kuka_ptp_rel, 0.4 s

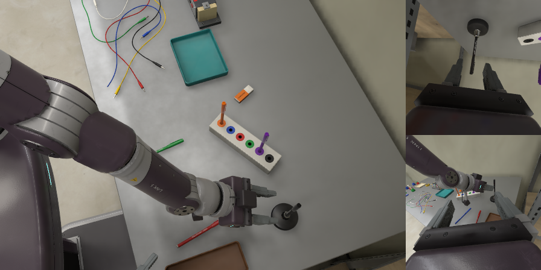R joints 50 60 38 128 -81 -84 137, 313 -149 1065, 78 60 -18, 60 -80 -5, 94. L joints -33 33 91 26 -148 28 161, 538 -58 960, 79 -22 -57, 27 96 1, 48. Torso joints 871. Camera 364 -160 1721, 10 37 -92, 96 -26 0

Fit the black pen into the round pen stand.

R: PTP_REL {A1 -0.09, A2 -0.01, A3 -0.12, A4 -0.05, A5 0.05, A6 -0.02, A7 0.24}
L: PTP_REL {A1 -1.22, A2 -19.90, A3 4.41, A4 14.79, A5 2.58, A6 -0.33, A7 -1.76}
L: GRIP(57.7)
